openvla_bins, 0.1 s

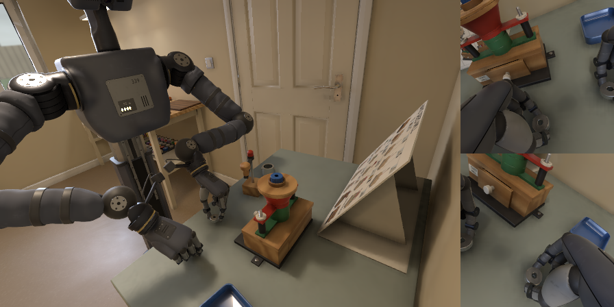R -101 253 579, 24 74 62, 89 9 -45, 11, tips 16 29 124, 16 65 125, 6 45 62, -10 43 56, -22 41 51. L -47 191 676, 1 97 22, -89 -9 45, 11, tips 15 -29 124, 15 -65 126, 7 -45 62, -10 -43 55, -22 -42 51. Camera 483, -13 -89 -43

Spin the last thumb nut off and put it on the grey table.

128 128 128 128 128 128 0 128 128 128 128 128 128 128 128 128 128 128 128 128 128 128 128 129 129 128 128 128 0 128 128 128 128 128 128 128 128 128 128 128 128 128 128 128
